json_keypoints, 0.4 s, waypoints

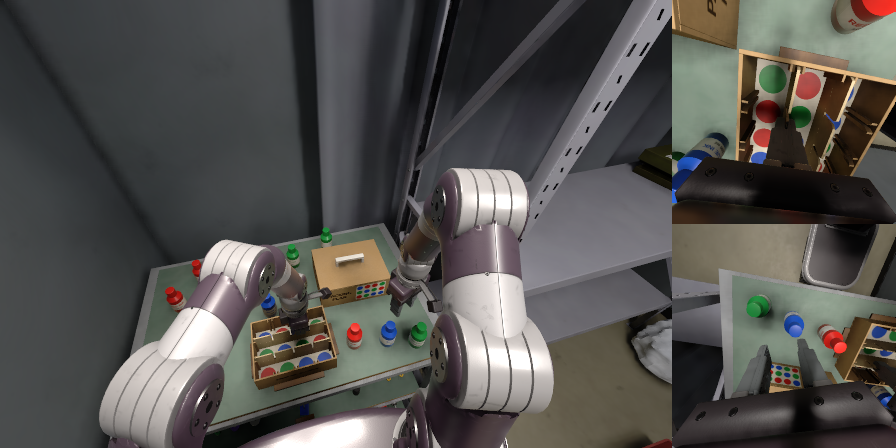R 365 -290 201, 0 0 -100, -36 93 0, 38. L 432 -18 76, 0 -1 -100, -100 -2 0, 2. Base. Camera 22 -22 875, 70 -18 -69, -25 -97 0
{"right": {"points": [365.0, -289.7, 321.0, 375.7, -317.0, 201.1, 354.8, -263.2, 200.8]}, "left": {"points": [431.1, -16.9, 195.8, 420.6, -18.2, 75.8, 442.4, -17.9, 75.8]}, "base": [0.0, 0.0, 0.000]}

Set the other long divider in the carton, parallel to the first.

{"right": {"points": [365.5, -289.7, 320.9, 376.1, -317.1, 201.0, 355.3, -263.2, 200.7]}, "left": {"points": [431.0, -17.3, 207.4, 411.1, -17.1, 87.4, 451.4, -17.7, 87.5]}, "base": [0.1, 0.0, 0.000]}
